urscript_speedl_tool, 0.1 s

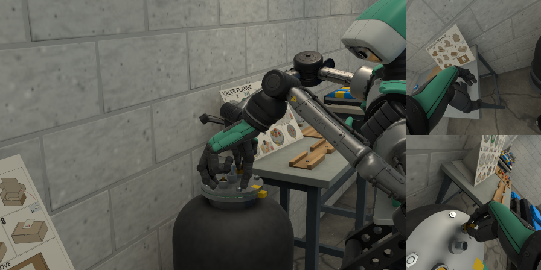R 107 499 1487, -1 100 1, 39 -1 92, 7, tips 15 36 124, 23 57 125, 6 58 125, -10 42 56, -22 42 51. L 42 336 897, 1 100 0, 98 -1 -21, 44, tips 15 -17 125, 24 -76 125, 6 -77 125, -10 -40 66, -22 -39 60. Base. Camera 567, -1 26 97, 100 3 0

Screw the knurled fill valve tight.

speedl(in_tool([0.000, 0.000, 0.000, 0.05, 0.02, 1.87]), a=5) # right
rq_move(255) # right
set_thumb([0.000, 0.000, 0.000]) # right
set_index([0.000, 0.000, 0.000]) # right
set_middle([0.000, 0.000, 0.000]) # right
set_ring([0.000, 0.000, 0.000]) # right
set_little([0.000, 0.000, 0.000]) # right
speedl(in_tool([0.000, 0.000, 0.000, 0.00, 0.00, 0.00]), a=5) # left
rq_move(138) # left
set_thumb([0.000, 0.000, 0.000]) # left
set_index([0.000, 0.000, 0.000]) # left
set_middle([0.000, 0.000, 0.000]) # left
set_ring([0.000, 0.000, 0.000]) # left
set_little([0.000, 0.000, 0.000]) # left
set_base([0.000, 0.000, 0.00])
